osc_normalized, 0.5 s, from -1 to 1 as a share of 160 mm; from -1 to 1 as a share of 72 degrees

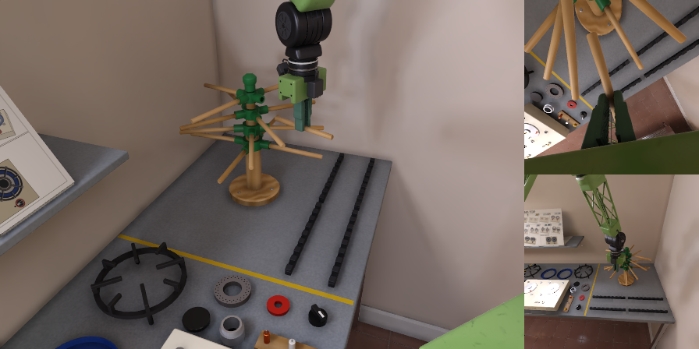R 749 25 263, -3 -1 -100, 34 -94 0, 10. Base. Camera 24 465 688, 76 -35 -54, -43 -90 -3

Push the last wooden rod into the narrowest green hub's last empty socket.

[0.252, 0.058, 0.195, -0.005, 0.005, 0.000, 1.00, 0.000, 0.000, 0.000]
